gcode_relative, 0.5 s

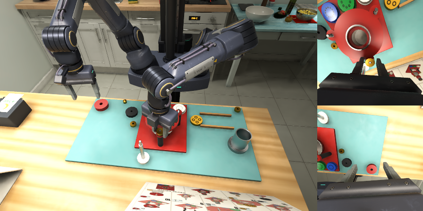R 472 -284 1042, 0 0 -100, 18 -98 0, 78. L 559 7 977, 0 0 -100, 49 87 0, 37. Base. Camera 912 59 1495, -67 -10 -73, -12 99 -3

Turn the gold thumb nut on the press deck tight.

T2 G91 G1 X-0.3 Y-0.2 Z0.4 A0.1 B-0.3 C53.7 S37.0
